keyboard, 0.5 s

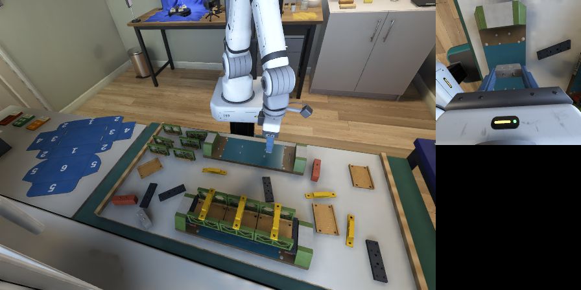R 131 501 485, 1 100 0, -32 0 -95, 54. Camera 599, -7 72 70, 100 10 0

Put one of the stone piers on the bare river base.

> a11 f21 w9 q1 x8
